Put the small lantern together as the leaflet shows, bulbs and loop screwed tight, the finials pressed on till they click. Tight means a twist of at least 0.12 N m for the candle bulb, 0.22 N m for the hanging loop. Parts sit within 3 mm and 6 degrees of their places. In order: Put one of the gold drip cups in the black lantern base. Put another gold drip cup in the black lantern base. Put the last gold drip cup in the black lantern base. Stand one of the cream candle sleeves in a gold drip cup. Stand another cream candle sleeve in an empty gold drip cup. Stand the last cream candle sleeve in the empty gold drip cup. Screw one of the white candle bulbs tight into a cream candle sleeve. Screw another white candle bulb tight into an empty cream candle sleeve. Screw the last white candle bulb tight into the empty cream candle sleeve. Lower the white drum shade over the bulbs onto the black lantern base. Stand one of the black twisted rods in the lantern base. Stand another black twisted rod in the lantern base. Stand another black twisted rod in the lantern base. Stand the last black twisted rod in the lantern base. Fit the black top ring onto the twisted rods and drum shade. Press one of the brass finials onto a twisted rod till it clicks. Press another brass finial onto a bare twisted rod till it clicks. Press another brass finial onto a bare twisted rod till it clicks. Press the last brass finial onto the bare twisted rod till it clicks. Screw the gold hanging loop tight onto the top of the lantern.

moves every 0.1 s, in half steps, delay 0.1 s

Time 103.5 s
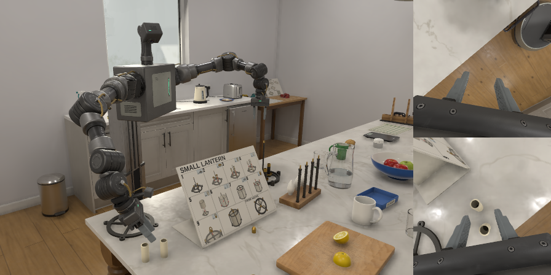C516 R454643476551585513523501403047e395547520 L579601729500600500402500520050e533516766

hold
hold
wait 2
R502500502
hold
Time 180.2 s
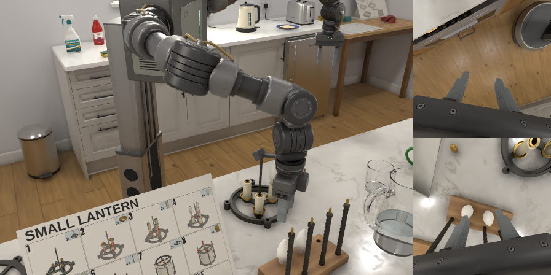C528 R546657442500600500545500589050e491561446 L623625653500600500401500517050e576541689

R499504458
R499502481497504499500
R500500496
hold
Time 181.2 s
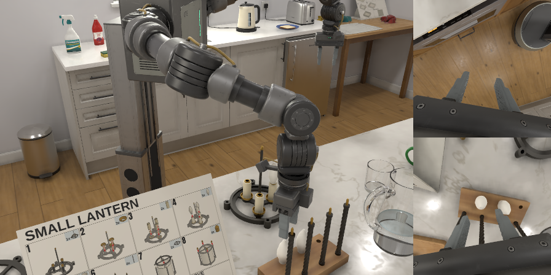C528 R546658432500600500552500586050e492563447 L623626654500600500401500517050e576541689

hold
R496524501501498502500
R494546500e509518507
R494562500502498499500
R496560500502498499500
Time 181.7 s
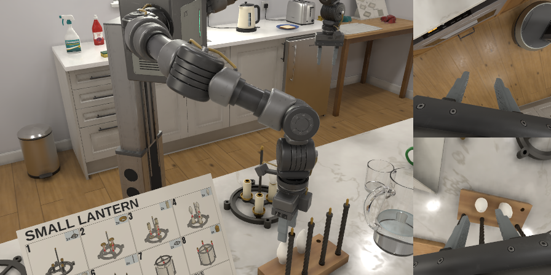C528 R545662432499600500551500586050e493565447 L623625654500600500401500517050e576541689

R496560500
R497558499
R498554501
R500546500
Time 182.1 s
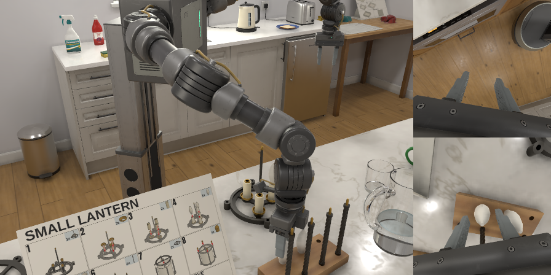C528 R544674432499600501550500587050e495572449 L623625654500600500401500517050e576541689

R500528500
hold
R500500500
hold
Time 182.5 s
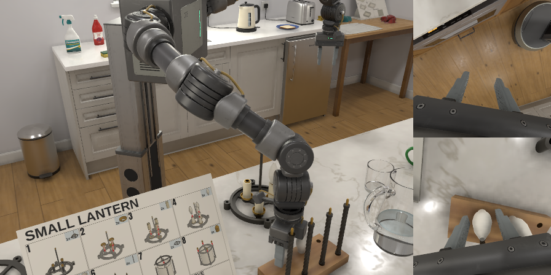C528 R544681432500600501550499587050e497577450 L623626654500600500401500517050e576541689

R500498500500500500460
R500500500500500500460
R500500500500500500460
R500500500500500500460
hold
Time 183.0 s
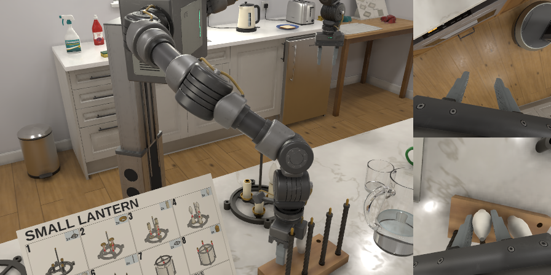C528 R544681432500600501550500587032e497577450 L623626654500600500401500517050e576541689

hold
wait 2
R500472500
R500440500
R500408500498500501500e481436484
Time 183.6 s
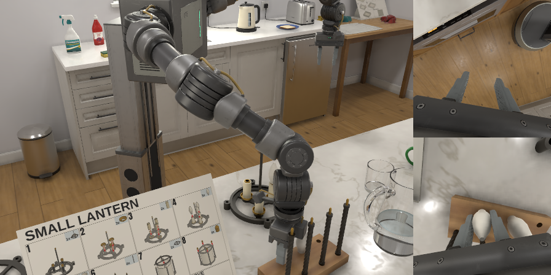C528 R544679432500600501550500587031e496576450 L623626654500600500401500517050e576541689

R497394503
R497394510500494500500
R495408515500488500500
R496436523501470502500
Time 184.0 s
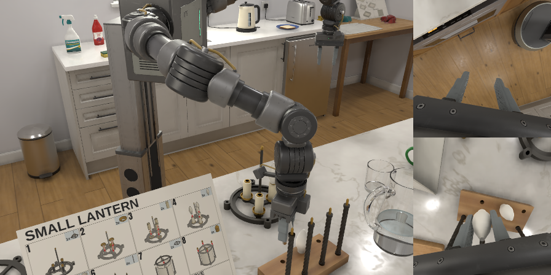C528 R544660432500600500549500587031e491563446 L623625654500600500401500517050e576540689

R493460528501452502500
R493476537501436502500
R491478544500428500500e485474495
R489478549500426500500e489470498
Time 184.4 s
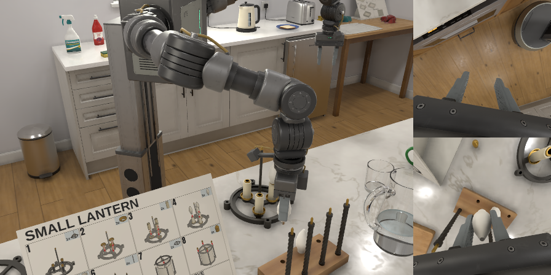C528 R543650438500600500522501598031e488557445 L623626654500600500401500517050e576541689

R487478550502426499500
R487478550502426499500
R489478549500426500500
R489480549500428500500
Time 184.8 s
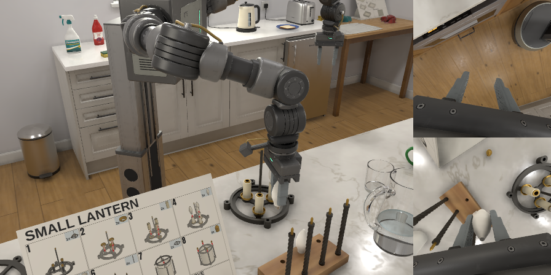C528 R541646448500600500472500596031e485552444 L623626654500600500401500517050e576541689

R489480549501428502500
R489478549501428502500
R489478549500428500500e501478504
R489478551502426499500e501478504
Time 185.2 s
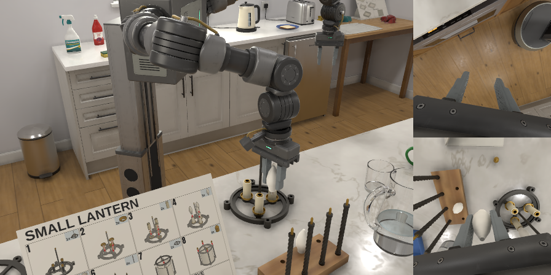C528 R539642457500600499429500571031e484549445 L623625654500600500401500517050e576541689

R489478549502426499500e505476507
R489480549500428500500
R487480550500426500500
R489478549501426502500
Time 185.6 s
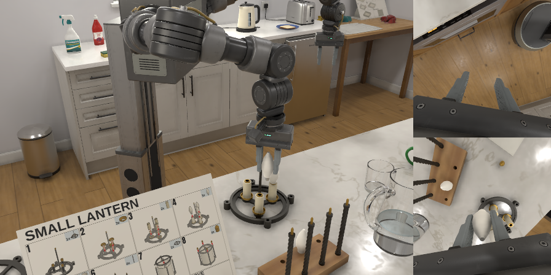C528 R536638467501600499404501527031e485544446 L623626654500600500401500517050e576541689

R489478549501428502500
R489478549500428500500
R489478549502428499500e513480512
R489480549503428501500e516476513
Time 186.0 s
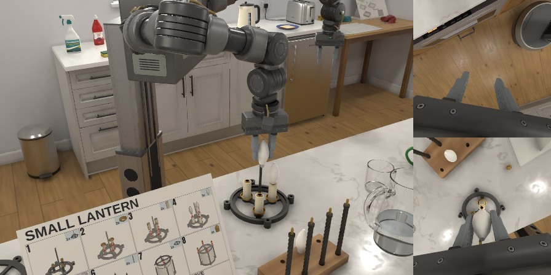C528 R534633477500600499403500477031e486541447 L623626654500600500401500517050e576541689

R489480549501426502500
R489478551500426500500
R489478551502426499500
R489482549502428499500
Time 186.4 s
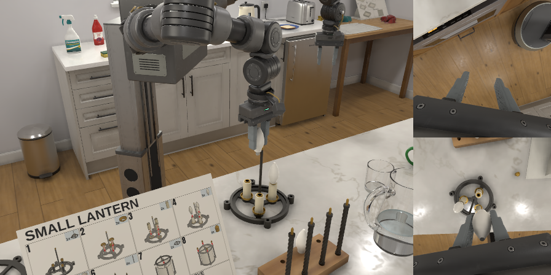C528 R532629486500600500426500433031e490537450 L623625654500600500401500517050e576541689

R486488548500428500500e522480518
R488494547500428500500
R490502547501432502500
R491520540501442502500
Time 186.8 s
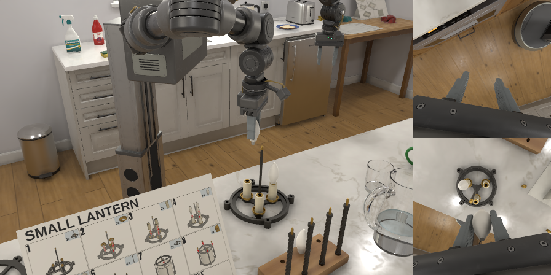C528 R530627496500600500467500406031e494533453 L623625654500600500401500517050e576541689

R491542533500452500500
R495572521502466499500
R495598515502476499500e539566507
R497612508500484500500
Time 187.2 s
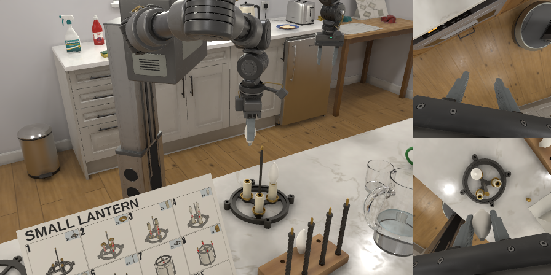C528 R528634503500600500501500400031e501538456 L623626654500600500401500517050e576541689

R498608507499488498500
R500590506
R497568503
R498538501
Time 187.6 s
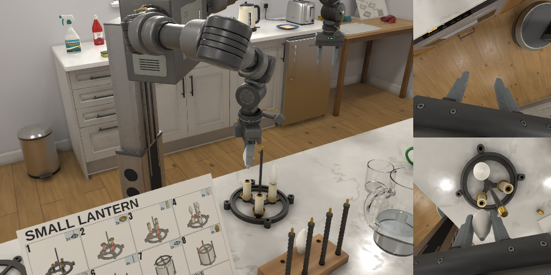C528 R528655504499600500510500401031e508553457 L624626654500600500401500517050e576541689

R497516499500500500500
hold
hold
hold
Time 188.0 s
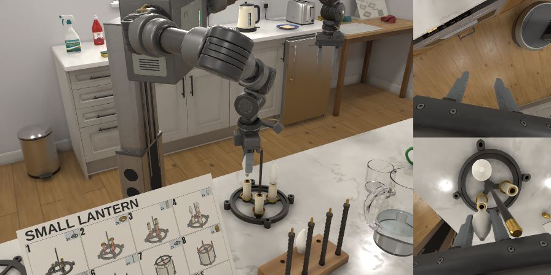C528 R528660505499600500510500401031e509558457 L623625654500600500401500517050e576541689

R500500500
R500504500
R500508500
R501512502499500498500
R503512501
R502510499
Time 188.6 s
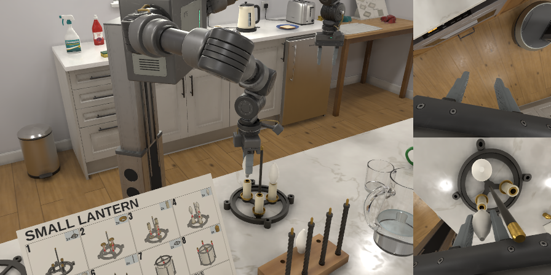C528 R528662505500600500510500401031e509559457 L623625654500600500401500517050e576541689

R500510500
R498510501
R498510501
R500510500
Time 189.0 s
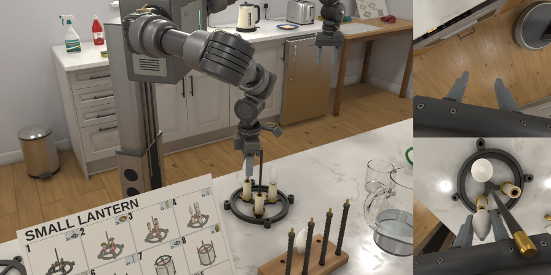C528 R528664505500600500510500401031e509561457 L623626654500600500401500517050e576541689

R500510500
R500510500
R500508500
hold
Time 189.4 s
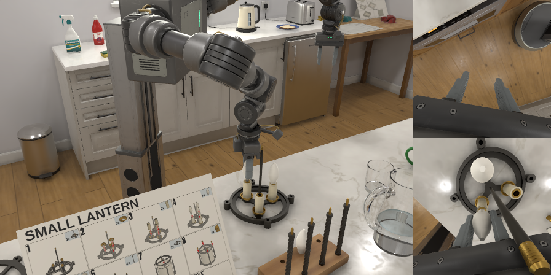C528 R528666505500600500510500401031e509562458 L623625654500600500401500517050e576541689

R500500500
hold
hold
hold
hold
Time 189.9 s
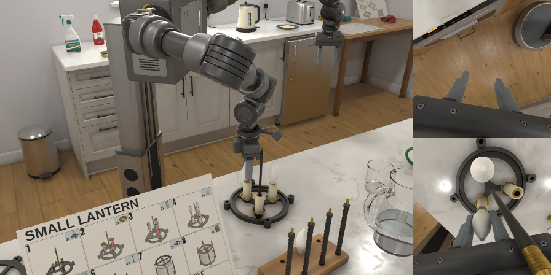C528 R528666505500600500510500401031e510563458 L623625654500600500401500517050e576541689

hold
R500500500500502500500
R502500499500534500500
R502502499500574500500
R502502499500602500500
R502504499500610500500
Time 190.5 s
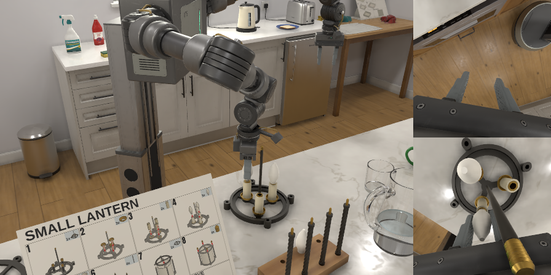C528 R528666505500600500479500402031e509563457 L623625654500600500401500517050e576541689

R502504499500612500500
R499502498500612500500
R499502498500612500500
R499504498498610501500
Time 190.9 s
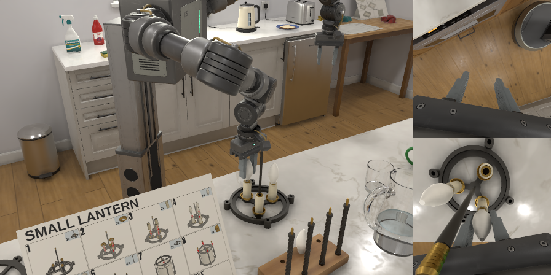C528 R528666505500600500418500443031e508566457 L623625654500600500401500517050e576541689

R499504498498578501500
R499502498500536500500
hold
hold
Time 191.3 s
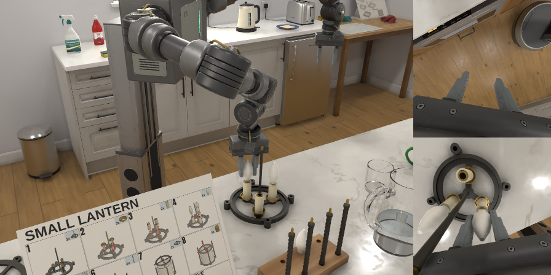C528 R528666505500600500401500484031e507567456 L623625654500600500401500517050e576541689

R500500500500500500510
R500500500500500500508
hold
hold
R500498500500500500497
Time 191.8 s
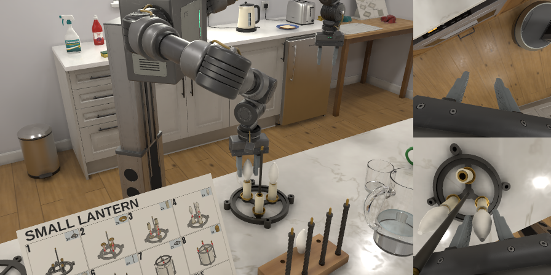C528 R528666505500600500401500485039e507567456 L623625654500600500401500517050e576541689

R500486500500498500500
R499468498
R499454498
R498452501500498500500
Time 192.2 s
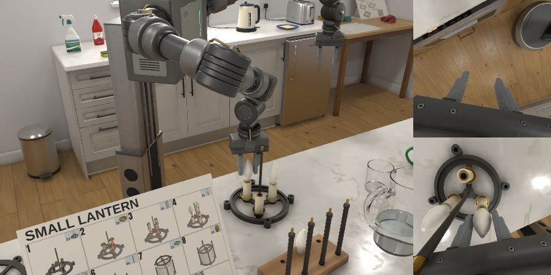C528 R528664505500600500401500484036e507565456 L623626654500600500401500517050e576541689

R500466500500464500500
R500484500498422501497
R500498500500392500500e507490506
R500500500500382500500
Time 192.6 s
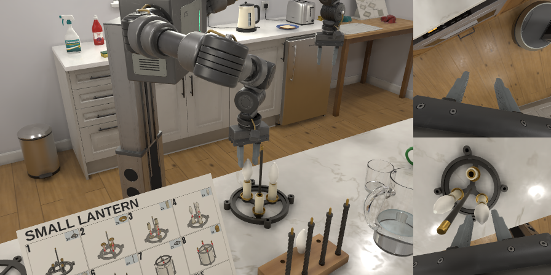C528 R528657505500600500408500461036e506561455 L623625654500600500401500517050e576541689

R500500500500382500500
R500500500500384500500
R500500500500382500500
R500500500500382500500e500498500
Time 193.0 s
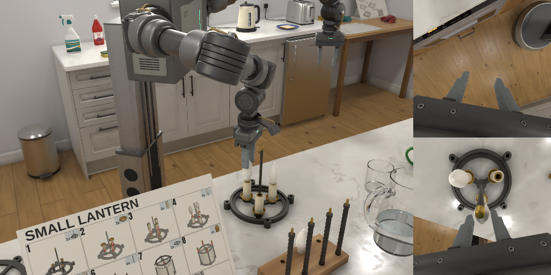C528 R528657505500600499464499407033e507560456 L623626654500600500401500517050e576540689

R500500500502382499500
R500500500502382499500e501490502
R500498500500382500500
R500500500500384500500
